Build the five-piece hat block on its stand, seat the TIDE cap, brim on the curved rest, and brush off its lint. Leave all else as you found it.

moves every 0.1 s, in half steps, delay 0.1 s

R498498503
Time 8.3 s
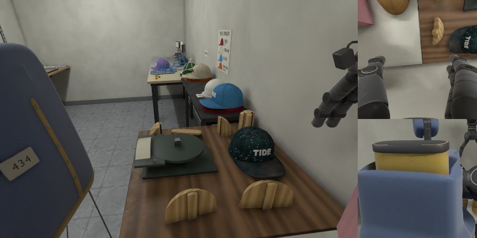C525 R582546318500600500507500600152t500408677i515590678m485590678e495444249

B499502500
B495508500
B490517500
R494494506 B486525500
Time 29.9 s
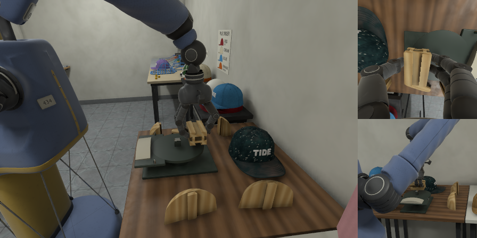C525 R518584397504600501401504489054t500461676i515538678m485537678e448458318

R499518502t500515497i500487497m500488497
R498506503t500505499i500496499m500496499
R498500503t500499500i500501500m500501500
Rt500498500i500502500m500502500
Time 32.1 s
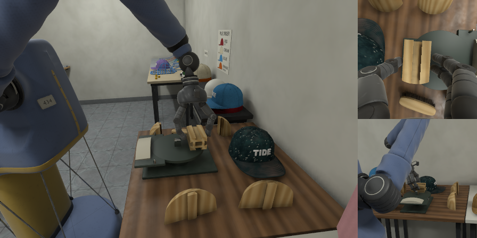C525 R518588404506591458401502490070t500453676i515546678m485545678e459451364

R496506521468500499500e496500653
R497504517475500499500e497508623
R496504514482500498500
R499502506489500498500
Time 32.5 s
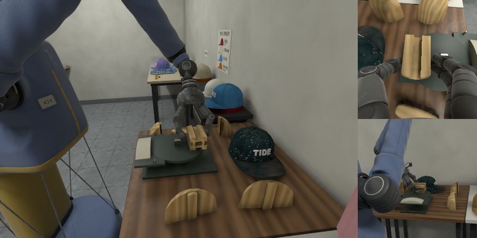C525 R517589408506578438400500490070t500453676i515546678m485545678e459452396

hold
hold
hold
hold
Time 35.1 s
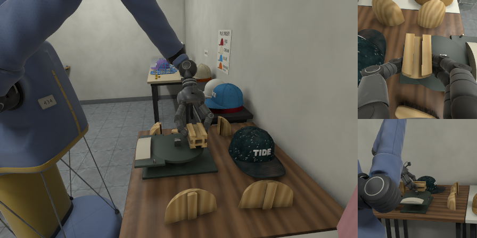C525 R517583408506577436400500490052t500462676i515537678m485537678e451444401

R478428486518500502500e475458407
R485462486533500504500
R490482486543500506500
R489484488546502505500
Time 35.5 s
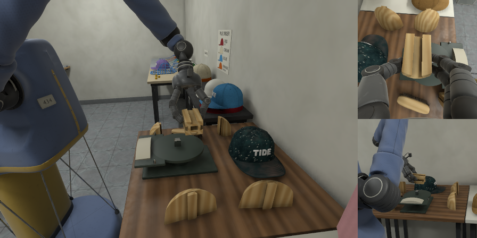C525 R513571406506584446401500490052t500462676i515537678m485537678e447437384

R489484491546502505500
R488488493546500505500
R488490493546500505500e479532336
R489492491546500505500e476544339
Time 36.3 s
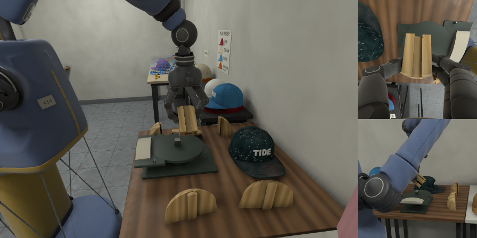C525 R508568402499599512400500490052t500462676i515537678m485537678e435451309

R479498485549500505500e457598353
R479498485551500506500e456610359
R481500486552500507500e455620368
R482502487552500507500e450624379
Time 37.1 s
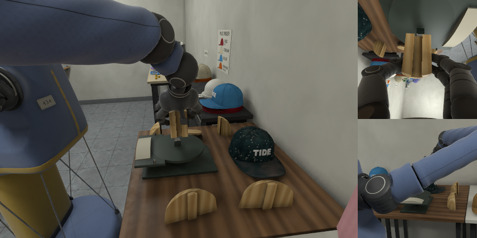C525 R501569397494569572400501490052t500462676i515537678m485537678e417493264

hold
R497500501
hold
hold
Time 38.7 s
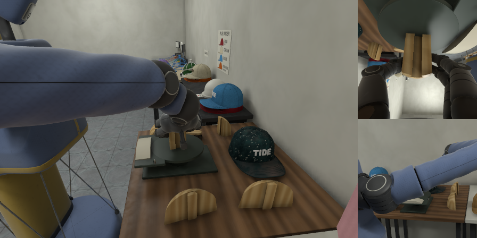C525 R500581397492564576401500489052t500462676i515537678m485537678e419500263

hold
R498498503t500517496i500487497m500486497
R498496503t500506499i500495499m500495499
Rt500499500i500501500m500501500
Rt500498500i500502500m500502500
Rt500497500i500503500m500503500
Rt500496500i500504500m500504500
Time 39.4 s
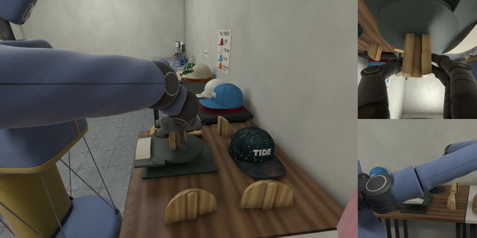C525 R500581397492564576401500489057t500459676i515539678m485539678e419500263

Rt500491500i500509500m500509500
hold
R499494502t500495500
R498472503t500499500i500502500
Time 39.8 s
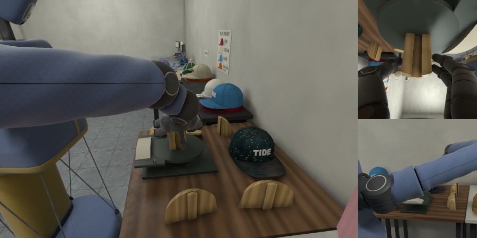C525 R500581397492564576401500489073t500451676i515547678m485547678e419500263

R494448506498500499500t500505500i500495500m500495500
R485432521495494492500i500495500m500495500e492462509
R475434536489486484500t500505500i500495500m500495500
R472454544480472471500t500503500
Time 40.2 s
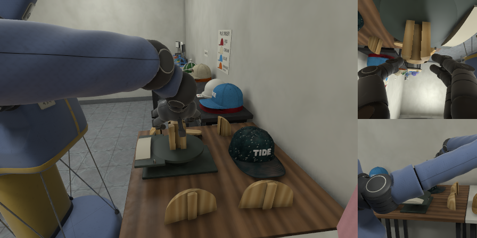C525 R498569401492567574401505485065t500455676i515543678m485543678e418492265

R472478544473462460500t500511499i500492499m500492499
R472496544468454457500t500504500i500497500m500497500
R470506545467452458500t500499500i500501500m500501500e530402580
R469510546468450461500e532402593
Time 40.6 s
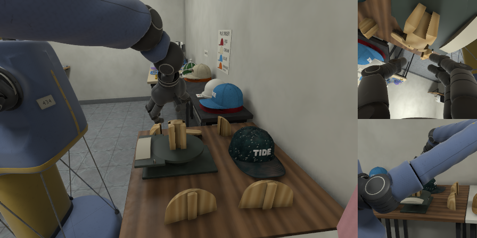C525 R493567408494581558413524457054t500462676i515538678m485538678e422478274

R469514546467446465500e535406599
R470514548465444469500i500501500m500501500e537410610
R469516549465444473500e535412621
R466518552465444476500e532416633
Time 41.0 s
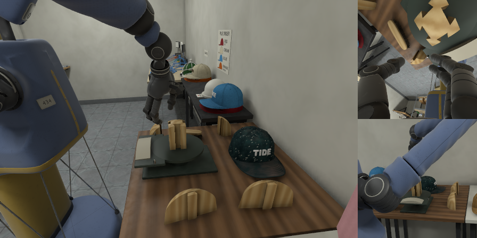C525 R486572418497595532449526418061t500458676i515541678m485541678e431453302

R464520553465442481500e534426639
R461522558465440485500e553462634
R461528563464440487500e575500625
R464530558465442492500e587526618
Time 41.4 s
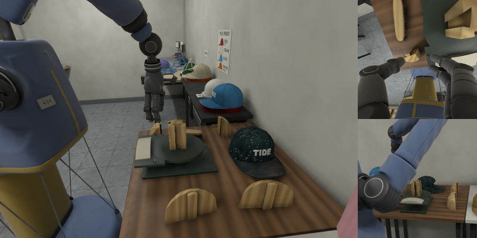C525 R479577429501600506491506401061t500457676i515541678m485541678e442444330

R468528548465444495500e583536613
R476526535473456497500e558526595
R485524521481472500500
R492512509490488501500
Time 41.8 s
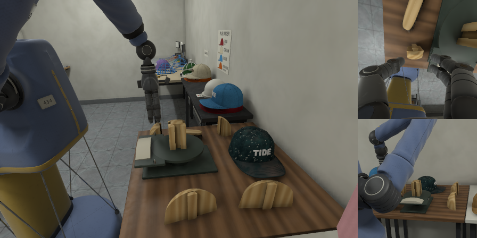C525 R475583436503599487523487404061t500457676i515541678m485541678e454448351

R495504504497496501500
R499498502
hold
hold
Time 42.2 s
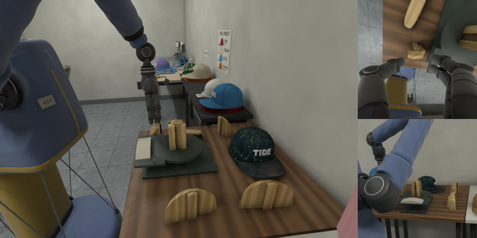C525 R474584437503599486525486404061t500457676i515541678m485541678e454448352

hold
R499516502
R499534497
R499554497
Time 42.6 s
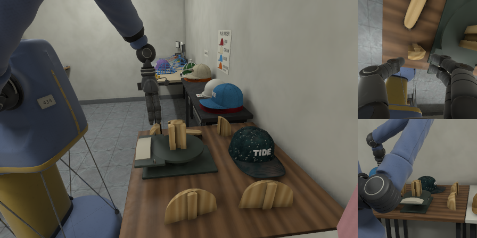C525 R474587436503599486525486404061t500457676i515541678m485541678e456450353

R500562500
R499560502e530536512
R499550502t500504500i500496500m500496500
R496536502t500505500i500495500m500495500
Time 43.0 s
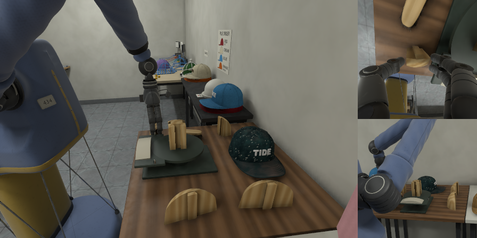C525 R475599436503599486525486404059t500458676i515541678m485539678e462457356

R497530501i500495500m500496500
R499528497t500505500i500495500m500496501
R500522496t500500501i500495500m500504501
Ri500495500
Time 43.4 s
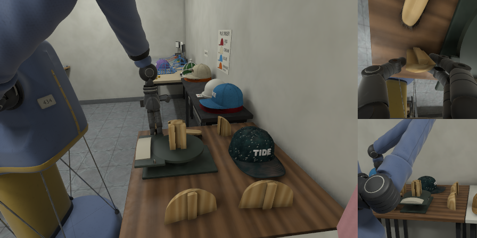C525 R475604437503599485525484404050t500461677i515536678m485531678e464460358

Rt500501500i500499500m500501500
R498502496t500510498i500496499m500495499
Rt500518495i500490497m500489497
Rt500524493i500485496m500486496
hold
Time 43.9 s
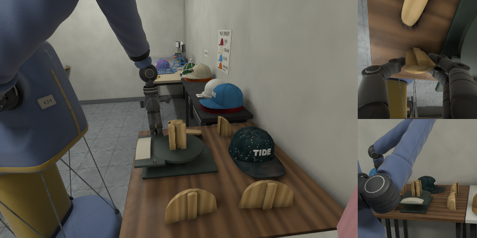C525 R475604437503599485525485404047t500462677i515533678m485530677e465460358

Rm500486496
hold
R499496497
R499476497
R498450496
R498416496e457450471
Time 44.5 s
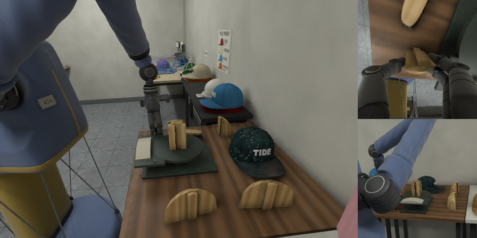C525 R475600436503599486525485404047t500462677i515533677m485530677e463458356

R498390499
R500376496
R506376483
R516388456500502500500e433448444
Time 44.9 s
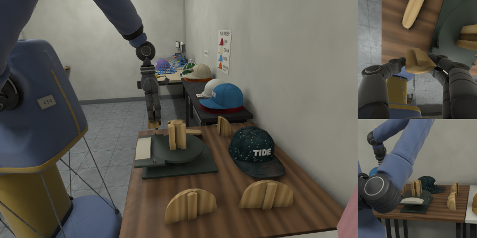C525 R475576434504599487525486404047t500462676i515533677m485530677e450445348

R523404429498504499500e432458432
R529426408498506499500e441476421
R535446395497506501500e449490419
R536460393497504501500e456496423
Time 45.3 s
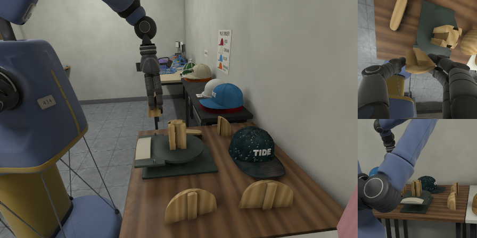C525 R481560415504599487522486403047t500462676i515533677m485530677e436438331

R533470402498504499500e460500432
R525486426498504499500
R516502451
R507506478
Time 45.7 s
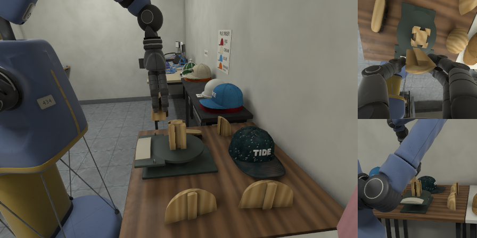C525 R487557399503599487520487403047t500462676i515533677m485530677e430439320

R500502496
hold
hold
R500498500497502501500
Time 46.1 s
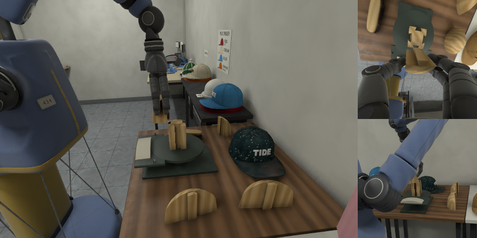C525 R487558398503599486519486403047t500462676i515533677m485530677e430440320

R501500498497504501500
R500502500
R497506501
R497508501
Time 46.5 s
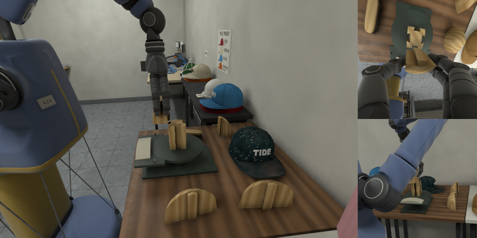C525 R487559397503599485518485403047t500462676i515533677m485530677e431440320

R499512502
R499514502
R498516503
R500518504
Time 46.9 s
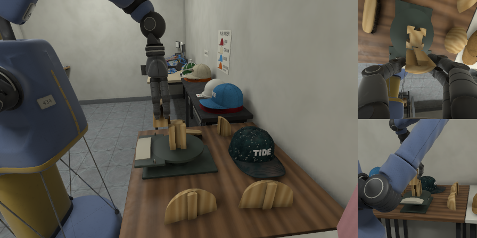C525 R487562397503599485518485403047t500462676i515533677m485530677e433442320

R501518503
R499512502
hold
hold
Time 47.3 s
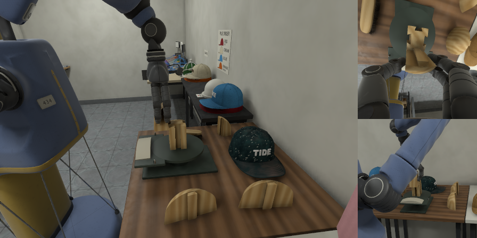C525 R488565397503599485518485403047t500462676i515533677m485530677e435443320

hold
R499516502502500501500e508510498
R499536502
R499552502
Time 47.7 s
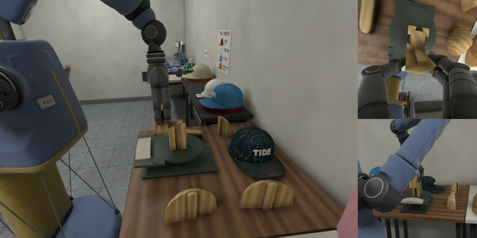C525 R488569397502599486518486403047t500462676i515533677m485530677e436445320

R498560503
R498560503
R496552502
R496538502e519520500
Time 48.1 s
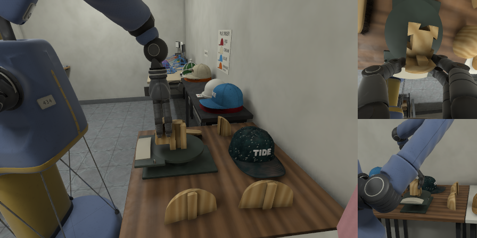C525 R488581397502599485518485403047t500462676i515533677m485530677e443451320

R498524503
R498514503
R497510501t500517496i500490498m500488497
Rt500506499i500496499m500496499
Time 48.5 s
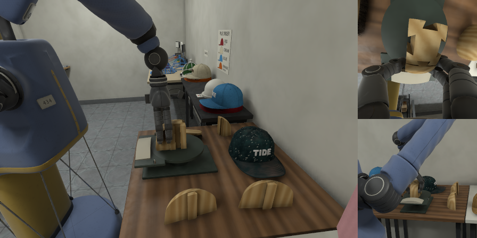C525 R488586397502599486518485403047t500462676i515533677m485530677e445453320

R497498501t500499500i500501500m500501500
Rt500498500i500502500m500502500
Rt500497500i500503500m500503500
Rt500496500i500504500m500504500
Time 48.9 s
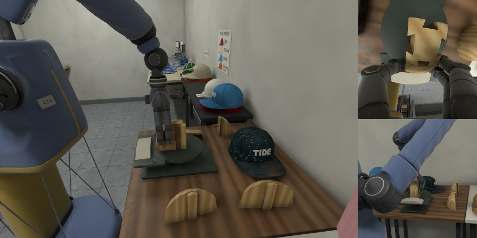C525 R488586397502599486518486403052t500459677i515535678m485533678e445453320

Rt500492500i500508500m500511500
Rt500495500
Rt500499500
R498488503
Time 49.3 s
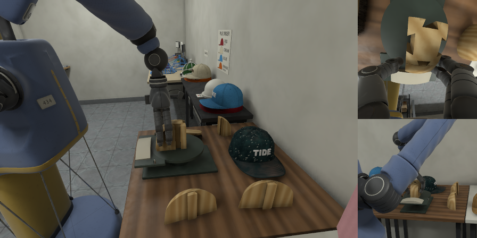C525 R488586397502599486518486403066t500454677i515542678m485543678e445453320

R498468503
R499440502
R500410504e458458500
R508396510498504499500
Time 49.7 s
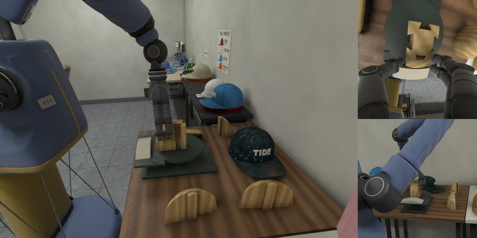C525 R488575397502599486518486403066t500455677i515543678m485543678e439447320

R526406523499514497500
R540434534502530497500
R547466539503550495500
R547492541504562493500e527502540
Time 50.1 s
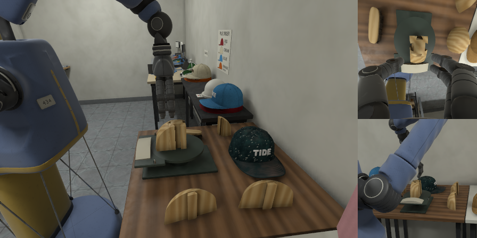C525 R495560403502599487497487401066t500455677i515543678m485543678e437443325

R549510542504566493500e522494551
R548514544504568490500e530506547
R548516544504568490500e543526534
R549520542505566492500e548536525
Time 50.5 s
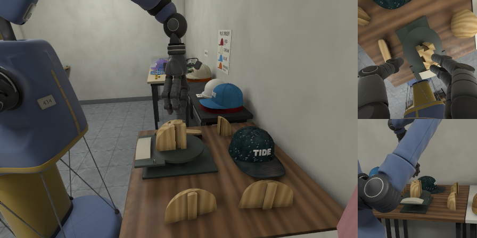C525 R506563412501599488449491414066t500455677i515543678m485543678e444444335

R548520540505566492500
R546518540505568492500
R546516540504568493500
R545518537504566493500e541538528
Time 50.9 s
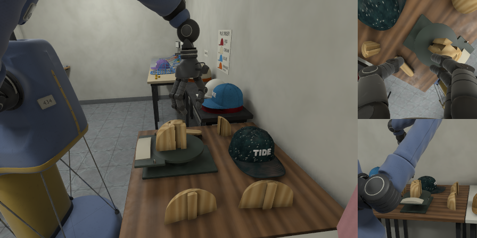C525 R515567419501600491418496443066t500455677i515543678m485543678e451450340

R546518540504566493500e526516542
R544516539504568493500e523512543
R544514539503568495500e532526536
R544518539505566496500e540542527
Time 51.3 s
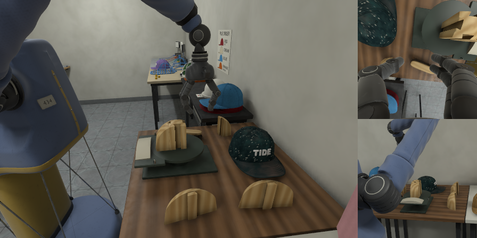C525 R525571426501600493401500489066t500455677i515543678m485543678e458454348

R546520540505566496500e540548530
R547518539503568495500e533538537
R547516541503568495500e524524548
R548516544505568496500e527528547
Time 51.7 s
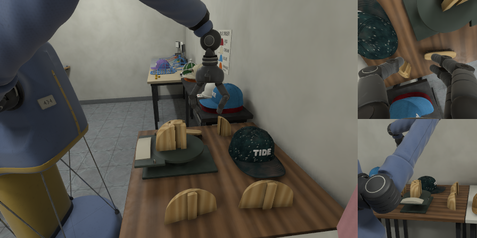C525 R535575434500600496407502538066t500455677i515543678m485543678e465462355

R550520545504568498500
R555522544504566498500
R556524547504564498500e528538560
R551520546504560498500e521528565
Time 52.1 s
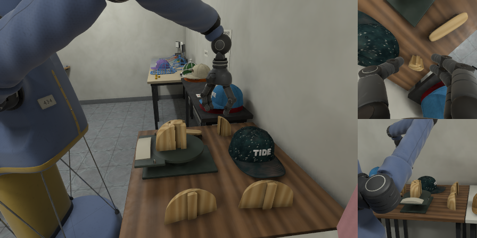C525 R549581445499600499441500581066t500455677i515543678m485543678e473471369

R541514540502548497500
R530510528501532498500
R515504514501514498500
R502500504501504498500
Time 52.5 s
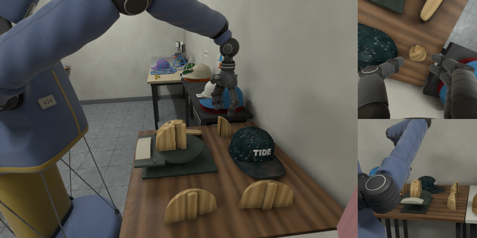C525 R556584451499600500463500593066t500455677i515543678m485543678e475475377

hold
hold
R500516504
R500534507
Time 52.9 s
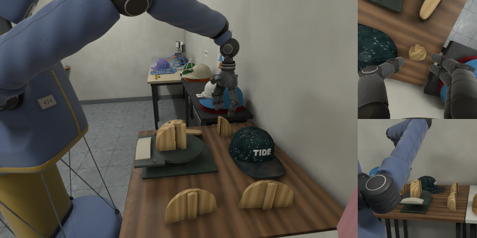C525 R556584451500600500463500593066t500455677i515543678m485543678e476476376

R501554506
R501560503
R499560502
R499548502t500504500i500496500m500496500e514530504
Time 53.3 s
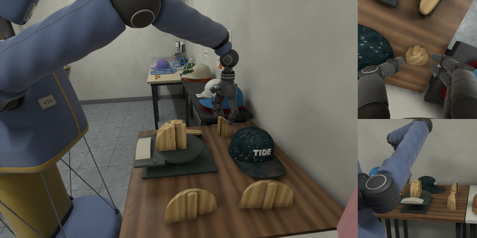C525 R556597451500600500463500593066t500455677i515543678m485543678e479484376

R496538502t500505500
R496526502t500505500i500495500m500495500
R497518501t500505500i500496500m500496500
R499510502t500505500i500496500m500496500
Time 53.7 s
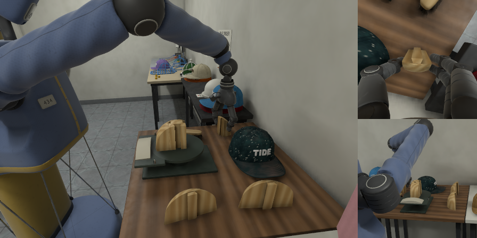C525 R556604451500600500463500593056t500460677i515538678m485539678e481487375

R498504503t500505500i500496500m500496500
Rt500505500i500496500m500496500
Rt500499500i500496500m500496500
Rt500504499i500498500m500498500
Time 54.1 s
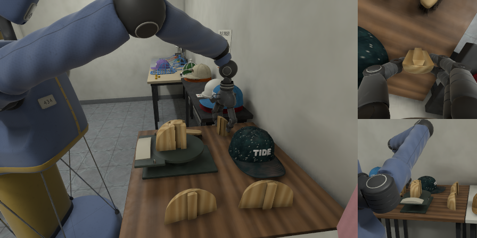C525 R556605451500600500463500593049t500464677i515535678m485536678e481487375

Rt500512497i500492499m500493499
Rt500521494i500488497m500488497
Rt500522493i500485496m500485496
Ri500483496m500484496
R497494501m500483496
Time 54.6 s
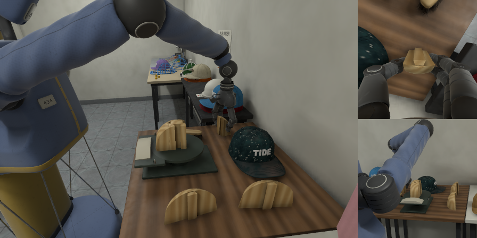C525 R556605451500600500463500593046t500466676i515535678m485535678e481487375

R493476496t500520494
R489454488500502500500
R471434470500504500500
R457424452500508500500
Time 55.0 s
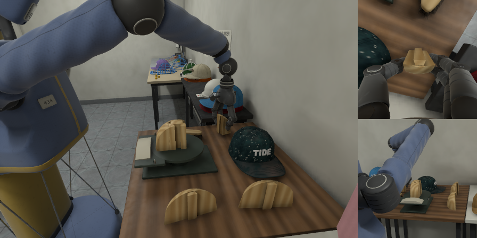C525 R554599449500600500464500593046t500466676i515535678m485535678e478482371

R445422433500510500500e467448421
R437426423500512500500e461448412
R432428420499512502500
R432430420501514503500
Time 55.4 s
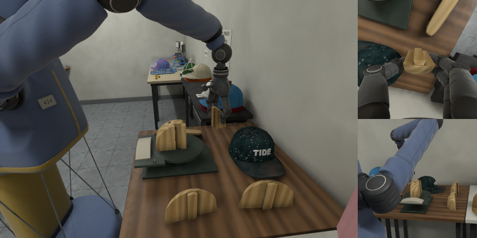C525 R543584435501600500471500596046t500466676i515535678m485535678e470471351

R434430421501514503500
R435430419499514502500e449464412
R432430420499514502500e443462417
R433430423501514503500e438462421
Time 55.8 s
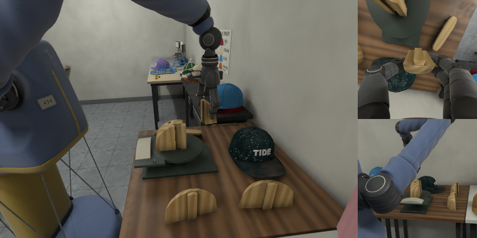C525 R531571420501600501479499598046t500466676i515535678m485535678e461465335

R434436424501512503500e425442439
R441444428499510502500e415424459
R453464447499508502500e434446470
R467486465499506502500e466484474
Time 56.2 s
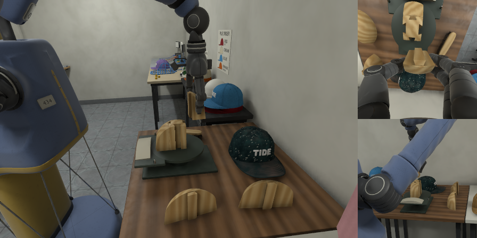C525 R516557402501600502489499599046t500466676i515535678m485535678e441450319

R486500482e491502485
R494500494
R496498502499500502500
hold
